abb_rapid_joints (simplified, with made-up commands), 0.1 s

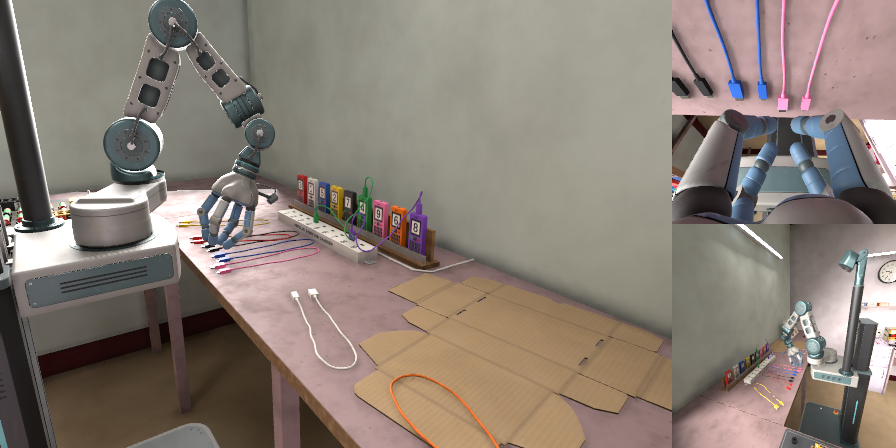R joints -60 77 16 136 14 54 107, 279 45 75, -46 -1 -89, -61 -72 32, 31, tips 0 -25 158, 25 0 158, 0 25 157, -25 0 158. Torso joints 585. Base. Camera -40 -921 416, 54 79 -30, 83 -56 1
MoveAbsJ [-60.1,77.1,15.6,135.7,13.9,54.0,107.0], v10, fine, tool0;
g_MoveTo 31.1;
Set_thumb [0.0,-25.2,157.8];
Set_index [25.4,0.0,157.6];
Set_middle [0.0,24.9,157.2];
Set_ring [-24.9,0.0,157.7];
Set_torso [584.7];
Set_base [0.0,0.0,0.0];

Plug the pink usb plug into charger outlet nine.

MoveAbsJ [-60.0,76.8,16.1,136.0,14.4,53.6,107.1], v50, fine, tool0;
g_MoveTo 31.8;
Set_thumb [0.0,-25.8,158.3];
Set_index [26.2,0.0,157.6];
Set_middle [0.0,25.2,157.4];
Set_ring [-25.2,0.0,157.8];
